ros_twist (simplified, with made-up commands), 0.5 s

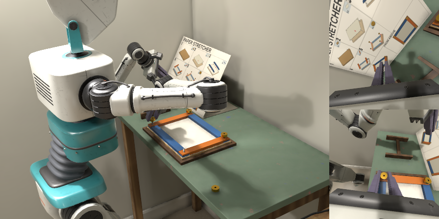R 353 22 67, 11 63 -77, 99 -17 0, 24. L 576 214 122, 68 10 -72, -55 -57 -61, 6. Base. Camera -365 -1206 771, 49 76 -43, 82 -56 -7

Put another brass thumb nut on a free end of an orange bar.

right_twist: {linear: {x: 0.000, y: -0.001, z: -0.016}, angular: {x: 0.00, y: 0.00, z: 0.00}}
right_gripper: {position: 0.000}
left_twist: {linear: {x: 0.000, y: 0.000, z: 0.000}, angular: {x: 0.00, y: 0.00, z: 0.00}}
left_gripper: {position: 0.008}
cmd_vel: {linear: {x: 0.000, y: 0.000}, angular: {z: 0.000}}
